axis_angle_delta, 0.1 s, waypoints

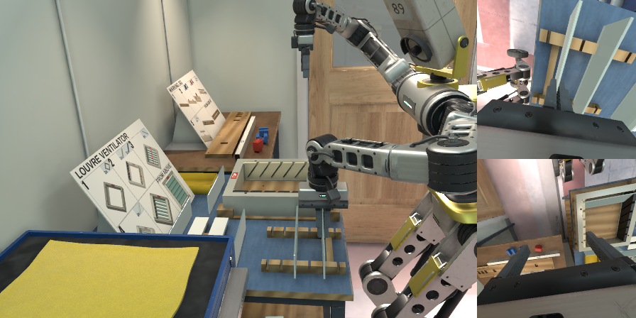R 381 -269 346, 0 0 -100, 0 100 0, 110. L 369 293 61, -1 1 -100, 100 -6 -1, 3. Base. Camera 456 1214 609, 11 -93 -36, -99 -9 -6

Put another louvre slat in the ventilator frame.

right position: 0.1 -0.1 0.0
left position: 0.1 -1.0 6.8; rotation: -0.42 -0.91 0.00 0.8; gripper: 0.0
base: 0.0 0.0 0.0
